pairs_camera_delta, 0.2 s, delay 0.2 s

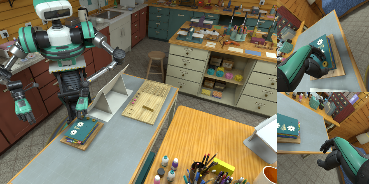R -632 166 1062, 2 83 55, 57 44 -69, 29, tips 15 25 124, 23 69 125, 6 69 125, -10 41 66, -22 39 60. L -391 164 1238, 0 79 61, 12 -60 79, 29, tips 15 -24 124, 24 -69 125, 6 -69 125, -10 -41 66, -22 -40 59. Base. Camera 977, 1 -79 -61

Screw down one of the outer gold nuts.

R: position x=+0 y=+0 z=+0 grip=+1 thumb thumb_x=+0 thumb_y=+0 thumb_z=+0 index index_x=+0 index_y=+0 index_z=+0 middle middle_x=+0 middle_y=+0 middle_z=+0 ring ring_x=+0 ring_y=+0 ring_z=+0 little little_x=+0 little_y=+0 little_z=+0 | L: position x=+0 y=-4 z=-3 grip=+1 thumb thumb_x=+0 thumb_y=+0 thumb_z=+0 index index_x=+0 index_y=+1 index_z=+0 middle middle_x=+0 middle_y=+0 middle_z=+0 ring ring_x=+0 ring_y=+0 ring_z=+0 little little_x=+1 little_y=+1 little_z=+1 | base forward=+0 left=+0 turn_left=+0.0
